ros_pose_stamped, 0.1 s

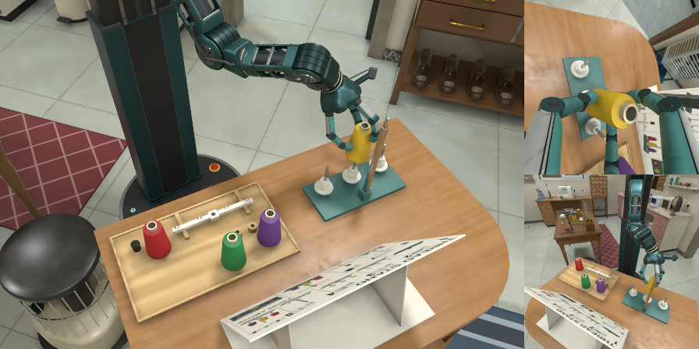R 601 224 175, 58 20 -79, 61 -75 26, 50, tips 0 -33 152, 30 17 152, -29 16 152. Camera 1064 -415 950, -50 38 -77, 59 81 1
pose: {position: {x: 0.6009, y: 0.2238, z: 0.1748}, orientation: {x: 0.876, y: 0.356, z: 0.325, w: 0.018}}
gripper: {position: 0.0500}
thumb: {thumb_x: 0.0000, thumb_y: -0.0326, thumb_z: 0.1520}
index: {index_x: 0.0296, index_y: 0.0171, index_z: 0.1517}
middle: {middle_x: -0.0285, middle_y: 0.0165, middle_z: 0.1523}

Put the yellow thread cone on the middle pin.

pose: {position: {x: 0.6010, y: 0.2238, z: 0.1437}, orientation: {x: 0.875, y: 0.356, z: 0.327, w: 0.019}}
gripper: {position: 0.0355}
thumb: {thumb_x: 0.0000, thumb_y: -0.0258, thumb_z: 0.1498}
index: {index_x: 0.0222, index_y: 0.0130, index_z: 0.1496}
middle: {middle_x: -0.0206, middle_y: 0.0085, middle_z: 0.1493}
